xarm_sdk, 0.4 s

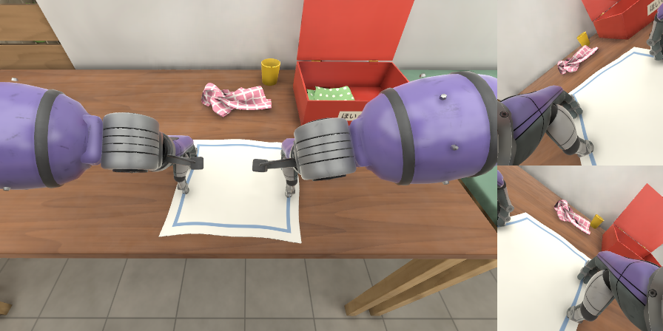R 509 -87 20, 1 0 -100, 100 -4 1, 56, tips 15 11 124, 21 83 126, 4 82 125, -13 82 122. L 519 134 19, 0 0 -100, -100 4 0, 55, tips 15 -12 125, 21 -82 125, 4 -82 126, -13 -82 122. Base. Head 0 49. Camera 191 0 427, 66 0 -75, 0 -100 0
right.set_servo_cartesian([509.3, -86.8, 19.9, 179.6, 0.2, 87.5])
right.set_gripper_position(497)
right.move_thumb(14.9, 11.2, 124.3)
right.move_index(21.1, 82.5, 125.7)
right.move_middle(4.1, 82.2, 125.4)
right.move_ring(-12.7, 82.5, 121.8)
left.set_servo_cartesian([518.8, 134.4, 18.9, -180.0, 0.1, -92.5])
left.set_gripper_position(490)
left.move_thumb(15.2, -11.7, 124.5)
left.move_index(20.9, -82.1, 125.1)
left.move_middle(3.8, -82.2, 125.6)
left.move_ring(-12.6, -82.5, 121.7)
base.move(0.0, 0.0, 0.0)
head.move(0.0, 48.8)

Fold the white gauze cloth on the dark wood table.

right.set_servo_cartesian([509.4, -86.7, 12.0, 179.7, 0.2, 87.5])
right.set_gripper_position(500)
right.move_thumb(15.0, 11.0, 124.3)
right.move_index(21.1, 82.7, 125.7)
right.move_ring(-12.7, 82.6, 121.8)
left.set_servo_cartesian([518.8, 134.4, 12.4, -180.0, 0.1, -92.4])
left.set_gripper_position(493)
left.move_thumb(15.3, -11.5, 124.5)
left.move_index(20.9, -82.2, 125.1)
left.move_ring(-12.6, -83.0, 121.7)
base.move(0.3, -0.3, 0.0)
